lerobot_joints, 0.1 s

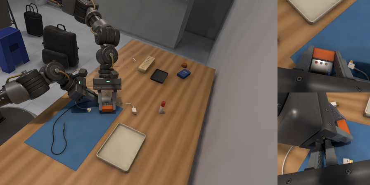R joints 42 4 -43 91 -34 -62 -125, 654 45 831, 69 40 -60, 51 -86 2, 10. L joints 80 13 -84 60 -52 -2 -107, 714 23 829, 33 -51 -80, -86 -52 -2, 44. Torso joints 648. Camera 935 -526 1425, -15 76 -64, 93 33 18
{"right_j1.pos": 41.7, "right_j2.pos": 4.4, "right_j3.pos": -42.7, "right_j4.pos": 90.7, "right_j5.pos": -34.0, "right_j6.pos": -61.8, "right_j7.pos": -125.0, "right_grip.pos": 9, "left_j1.pos": 80.0, "left_j2.pos": 13.1, "left_j3.pos": -84.2, "left_j4.pos": 60.0, "left_j5.pos": -51.8, "left_j6.pos": -1.6, "left_j7.pos": -107.1, "left_grip.pos": 40, "t1.pos": 647.5}

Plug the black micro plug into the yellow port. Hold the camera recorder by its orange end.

{"right_j1.pos": 41.3, "right_j2.pos": 3.7, "right_j3.pos": -40.0, "right_j4.pos": 91.0, "right_j5.pos": -38.7, "right_j6.pos": -62.7, "right_j7.pos": -123.6, "right_grip.pos": 0, "left_j1.pos": 79.8, "left_j2.pos": 13.0, "left_j3.pos": -83.8, "left_j4.pos": 60.8, "left_j5.pos": -52.5, "left_j6.pos": -2.0, "left_j7.pos": -105.4, "left_grip.pos": 27, "t1.pos": 647.5}
